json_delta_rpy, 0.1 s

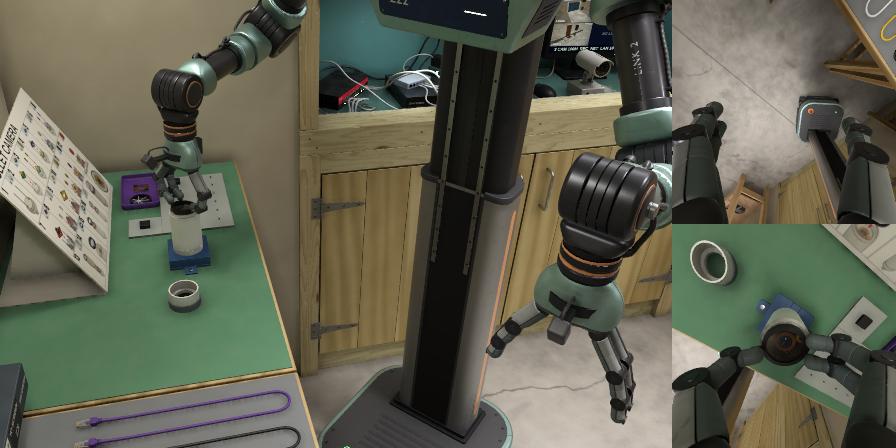R 351 -392 961, 6 0 -100, -6 -100 0, 40, tips 0 -29 130, 12 29 131, -12 28 130. L 490 382 1089, 0 0 -100, 0 -100 0, 126, tips 0 75 145, 12 -74 147, -12 -74 147. Base. Camera 1087 489 1627, -69 -49 -53, -59 81 3

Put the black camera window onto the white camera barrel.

{"right": {"position": {"x": -0.1, "y": 0.1, "z": 2.5}, "grip": 0.20}}
